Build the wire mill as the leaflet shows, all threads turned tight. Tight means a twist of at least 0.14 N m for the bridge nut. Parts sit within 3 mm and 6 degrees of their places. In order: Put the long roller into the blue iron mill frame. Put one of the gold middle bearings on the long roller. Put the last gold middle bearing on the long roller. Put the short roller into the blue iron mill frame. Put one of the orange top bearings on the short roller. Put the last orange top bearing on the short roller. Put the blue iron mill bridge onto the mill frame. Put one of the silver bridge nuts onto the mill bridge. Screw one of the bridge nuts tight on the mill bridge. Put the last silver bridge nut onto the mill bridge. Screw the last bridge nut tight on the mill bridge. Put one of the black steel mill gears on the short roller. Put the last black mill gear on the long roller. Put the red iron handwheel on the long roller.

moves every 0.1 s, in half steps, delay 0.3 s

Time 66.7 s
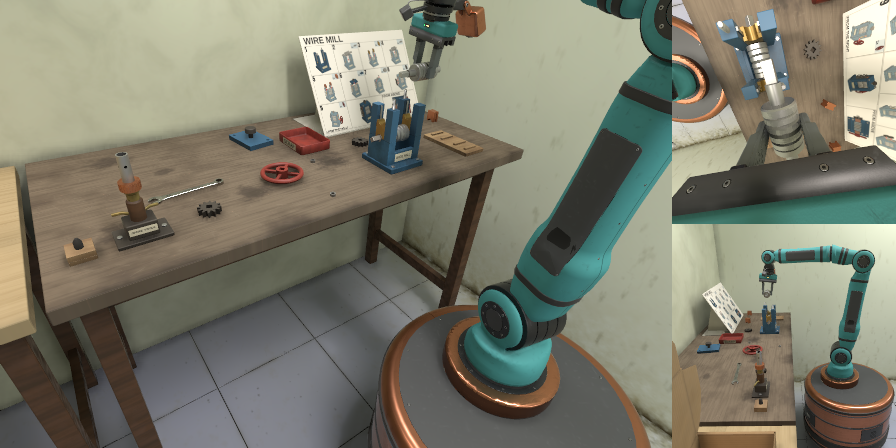C534 R557559510494599512443487581043

R476564477506500506500
R490558488504500504500
R498538494
hold
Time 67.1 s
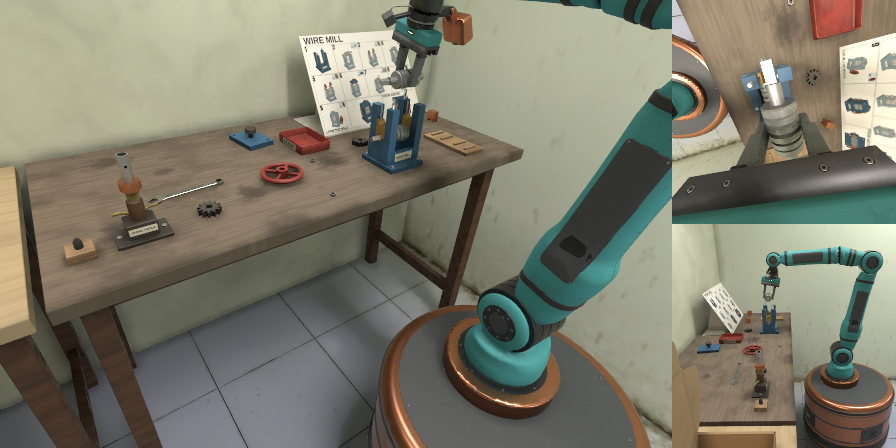C534 R547565500489598517444480580043

hold
hold
R500494498
hold
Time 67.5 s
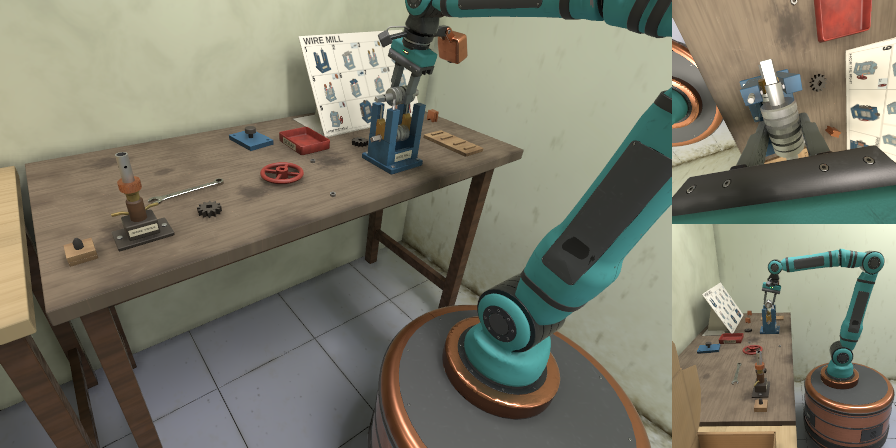C534 R546572499488598518444478580043

hold
R500498498502500502500
R500504498
R502518498
R502530498
R502544498
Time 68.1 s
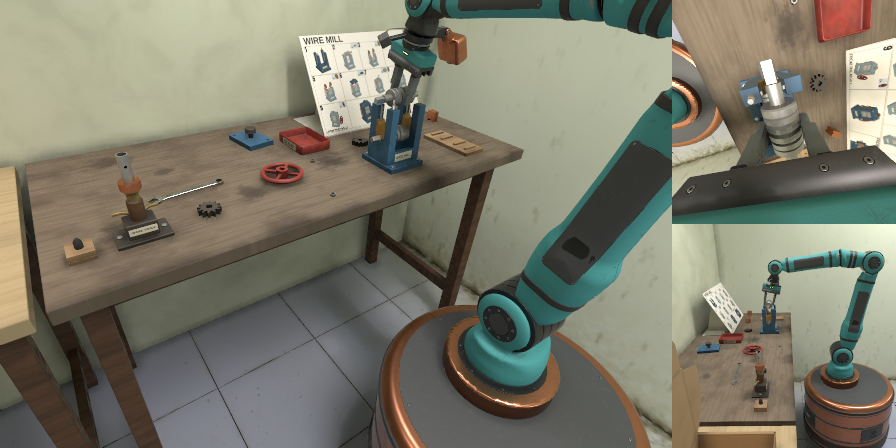C534 R546573499487597519444477580043

R502552498
R502550498
R502542498
R502526498
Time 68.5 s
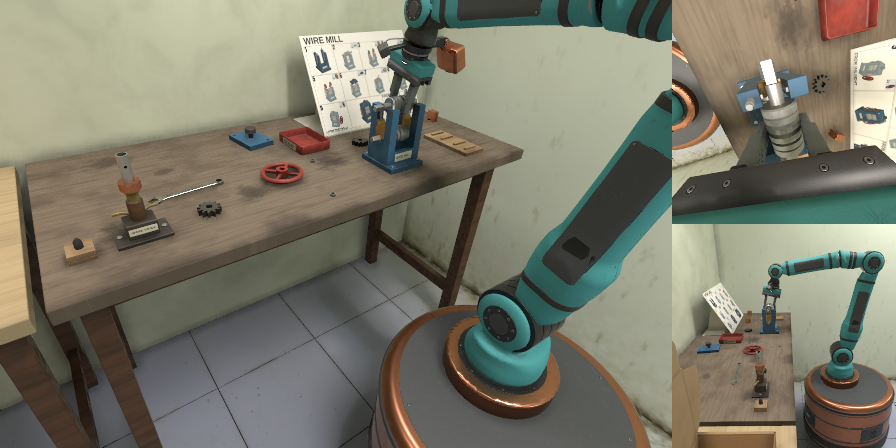C534 R546580499487597519444477580043

hold
hold
hold
R500500498500500500520
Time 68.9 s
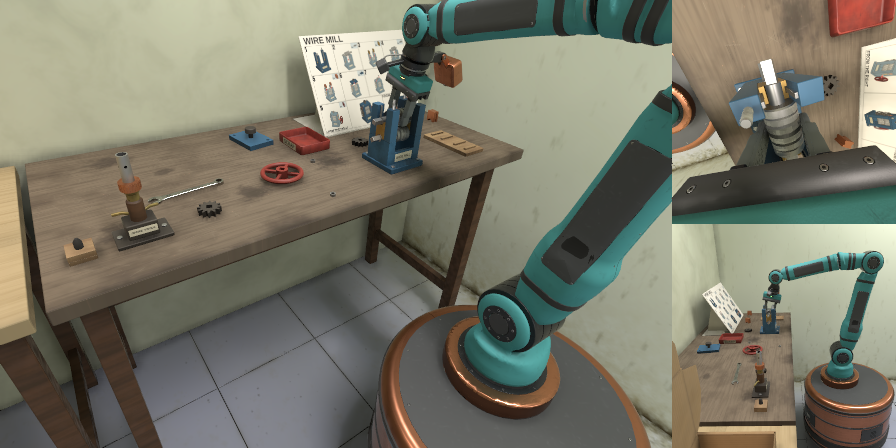C534 R546587499487597519444477580043

hold
hold
hold
hold
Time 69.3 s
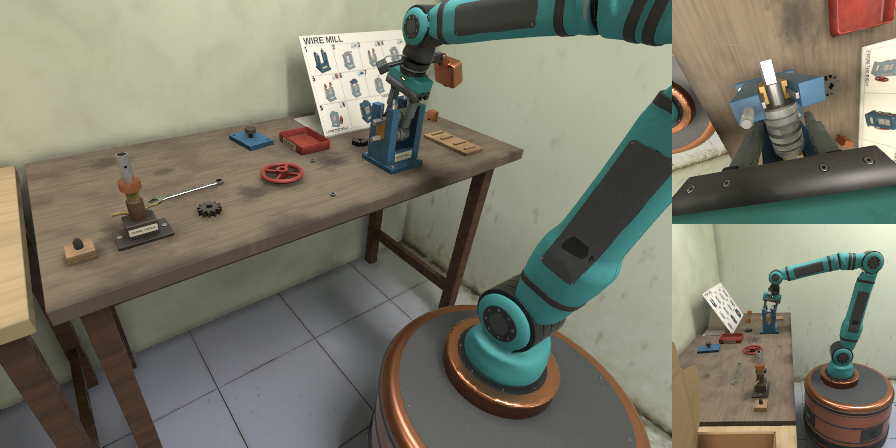C534 R546587499487597519444477580063

hold
R504472494
R508444490
R514410496
R518392510
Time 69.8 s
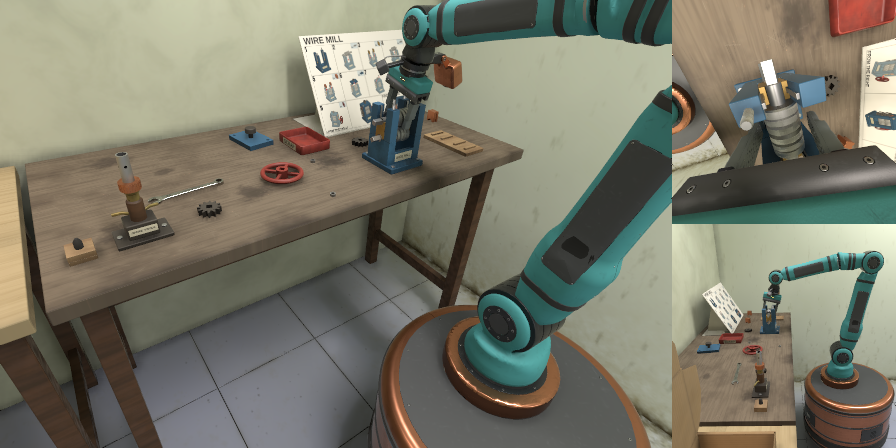C534 R546586499487597519444477580063

R519388544
R520398580500498500482
R520422614498496498500
R519448634498488496500
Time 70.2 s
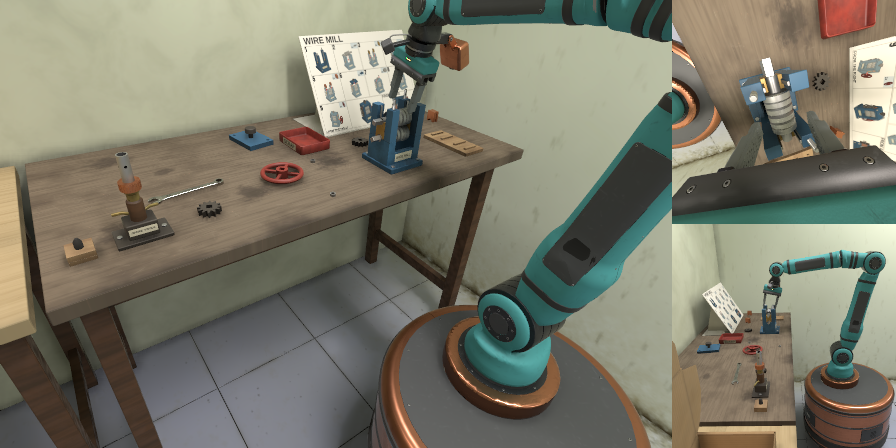C534 R548571501487597519444477579063

R519482642498470492500
R519512642496452488500
R521544636496438484500
R521568628498432482500
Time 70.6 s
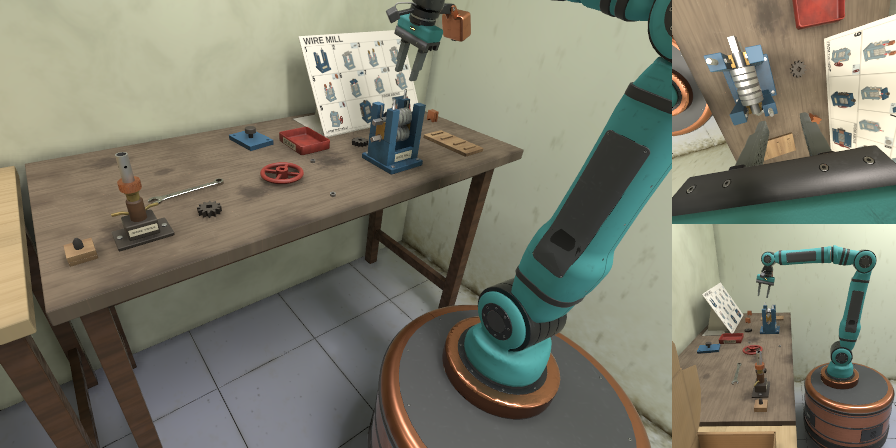C534 R551561520487598517439479576045

R518588618500430480500
R516600608502430480500
R514606594504432482500
R514608578504436484500
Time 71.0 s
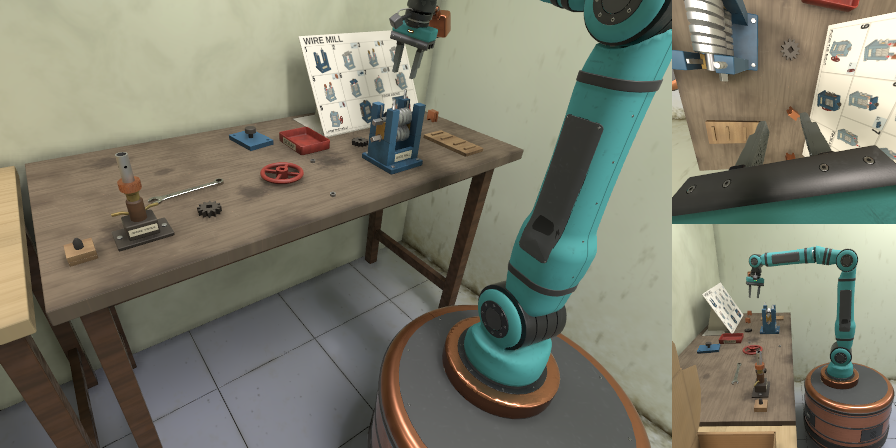C534 R554570542492599511414487550045

R511602556506444486500
R507592538506452488500
R504578520506466492500
R502564508504480494500
